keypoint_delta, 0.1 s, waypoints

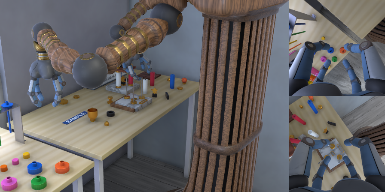R -8 665 2025, 45 85 28, -24 41 -88, 72, tips 0 -46 179, 46 0 179, 0 46 179, -46 0 179. L -391 606 1456, 0 100 0, 64 0 77, 69, tips 0 45 179, 44 0 179, 0 -44 179, -44 0 179. Base. Camera 874, 1 37 93, 100 -2 0

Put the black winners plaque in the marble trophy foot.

R568488573509538433436508449t500500500i500500500m500500501r501500500 L501500499501501506495500499t500501500i501500500m500499500r500500500 B499499500
